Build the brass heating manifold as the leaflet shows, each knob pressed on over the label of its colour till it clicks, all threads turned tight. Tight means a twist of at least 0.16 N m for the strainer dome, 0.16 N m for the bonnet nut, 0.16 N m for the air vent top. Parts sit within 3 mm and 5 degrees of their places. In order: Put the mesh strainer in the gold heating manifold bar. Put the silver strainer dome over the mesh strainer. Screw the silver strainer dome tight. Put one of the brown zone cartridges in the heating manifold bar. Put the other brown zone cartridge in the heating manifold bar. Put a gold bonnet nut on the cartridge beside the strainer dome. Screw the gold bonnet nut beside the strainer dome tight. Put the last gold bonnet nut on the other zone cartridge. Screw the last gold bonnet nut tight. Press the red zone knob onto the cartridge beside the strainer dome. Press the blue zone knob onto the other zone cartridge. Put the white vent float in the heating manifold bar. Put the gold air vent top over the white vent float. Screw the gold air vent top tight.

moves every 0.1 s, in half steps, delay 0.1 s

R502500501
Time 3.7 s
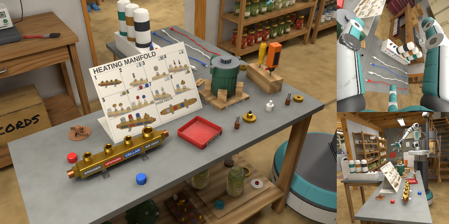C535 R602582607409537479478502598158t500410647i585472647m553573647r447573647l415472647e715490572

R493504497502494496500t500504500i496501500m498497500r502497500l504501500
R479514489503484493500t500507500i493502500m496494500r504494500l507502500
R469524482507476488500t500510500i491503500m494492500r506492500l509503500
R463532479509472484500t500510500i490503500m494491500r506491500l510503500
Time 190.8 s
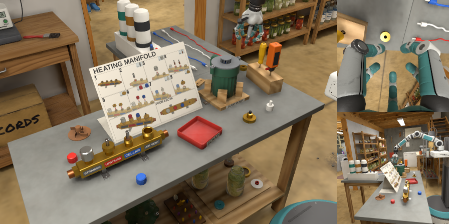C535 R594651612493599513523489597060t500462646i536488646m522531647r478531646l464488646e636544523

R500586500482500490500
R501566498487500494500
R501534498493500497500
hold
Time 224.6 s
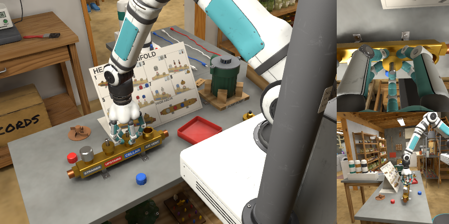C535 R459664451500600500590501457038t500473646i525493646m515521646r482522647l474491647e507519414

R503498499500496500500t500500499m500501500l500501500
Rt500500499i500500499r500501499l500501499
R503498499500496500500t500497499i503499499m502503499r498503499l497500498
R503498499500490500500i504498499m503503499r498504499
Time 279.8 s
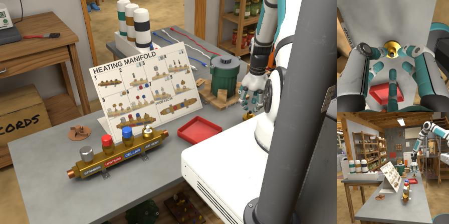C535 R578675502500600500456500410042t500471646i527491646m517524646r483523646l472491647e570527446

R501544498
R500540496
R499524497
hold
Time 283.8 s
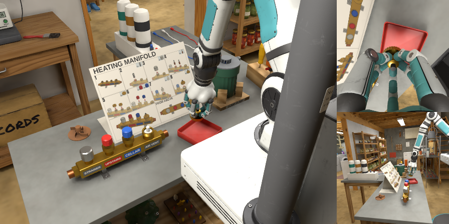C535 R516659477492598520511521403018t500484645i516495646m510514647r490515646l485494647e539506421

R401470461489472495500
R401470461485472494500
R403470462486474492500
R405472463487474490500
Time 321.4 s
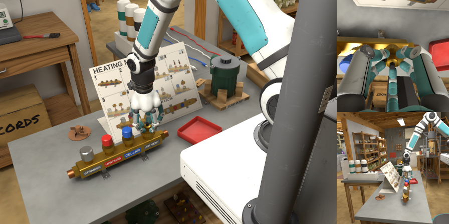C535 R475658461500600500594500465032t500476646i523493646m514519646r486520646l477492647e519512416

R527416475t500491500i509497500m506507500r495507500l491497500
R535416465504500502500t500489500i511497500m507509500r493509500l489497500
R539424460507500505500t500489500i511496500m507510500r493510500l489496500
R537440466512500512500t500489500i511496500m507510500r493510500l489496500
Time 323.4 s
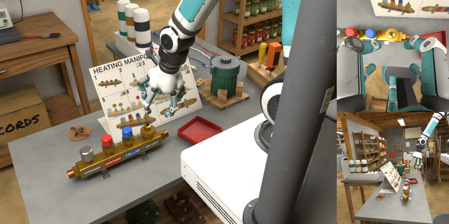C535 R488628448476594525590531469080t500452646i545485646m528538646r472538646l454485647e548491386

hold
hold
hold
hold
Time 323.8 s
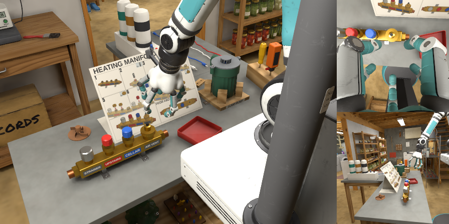C535 R488628448476594525590531469080t500452646i545485646m528538646r472538646l454485647e548491386

done
